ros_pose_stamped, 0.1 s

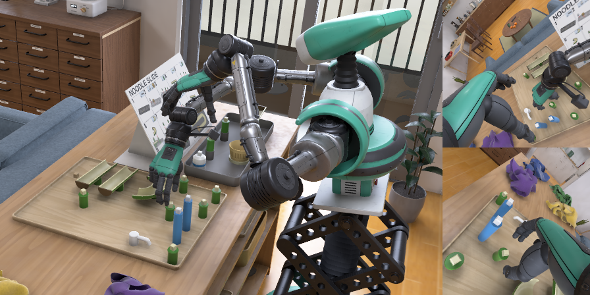R 451 272 88, 0 1 -100, 0 100 1, 58, tips 15 10 124, 23 83 125, 7 83 125, -10 40 66, -22 39 60. L 397 289 355, 0 0 -100, -100 0 0, 96, tips 15 12 123, 21 -106 124, 4 -106 125, -13 -107 122, -28 -104 102. Base. Camera -63 1532 975, 25 -84 -47, -94 -33 9
right_pose: {position: {x: 0.4514, y: 0.2716, z: 0.0882}, orientation: {x: -0.002, y: 1.000, z: 0.004, w: 0.001}}
right_gripper: {position: 0.0582}
right_thumb: {thumb_x: 0.0148, thumb_y: 0.0098, thumb_z: 0.1243}
right_index: {index_x: 0.0234, index_y: 0.0827, index_z: 0.1252}
right_middle: {middle_x: 0.0065, middle_y: 0.0833, middle_z: 0.1251}
right_ring: {ring_x: -0.0096, ring_y: 0.0403, ring_z: 0.0662}
right_little: {little_x: -0.0216, little_y: 0.0392, little_z: 0.0599}
left_pose: {position: {x: 0.3968, y: 0.2892, z: 0.3553}, orientation: {x: 0.707, y: -0.707, z: -0.001, w: 0.001}}
left_gripper: {position: 0.0960}
left_thumb: {thumb_x: 0.0151, thumb_y: 0.0120, thumb_z: 0.1231}
left_index: {index_x: 0.0211, index_y: -0.1057, index_z: 0.1242}
left_middle: {middle_x: 0.0040, middle_y: -0.1062, middle_z: 0.1253}
left_ring: {ring_x: -0.0125, ring_y: -0.1069, ring_z: 0.1215}
left_little: {little_x: -0.0281, little_y: -0.1044, little_z: 0.1022}
base: {forward: 0.0000, left: 0.0000, turn_left: 0.000}

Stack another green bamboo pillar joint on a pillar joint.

right_pose: {position: {x: 0.4505, y: 0.2713, z: 0.0845}, orientation: {x: -0.002, y: 1.000, z: 0.003, w: 0.001}}
right_gripper: {position: 0.0564}
right_thumb: {thumb_x: 0.0148, thumb_y: 0.0124, thumb_z: 0.1243}
right_index: {index_x: 0.0234, index_y: 0.0803, index_z: 0.1252}
right_middle: {middle_x: 0.0065, middle_y: 0.0808, middle_z: 0.1252}
right_ring: {ring_x: -0.0097, ring_y: 0.0402, ring_z: 0.0655}
right_little: {little_x: -0.0214, little_y: 0.0392, little_z: 0.0595}
left_pose: {position: {x: 0.3967, y: 0.2891, z: 0.3553}, orientation: {x: 0.707, y: -0.707, z: -0.001, w: 0.001}}
base: {forward: 0.0000, left: -0.0001, turn_left: 0.000}
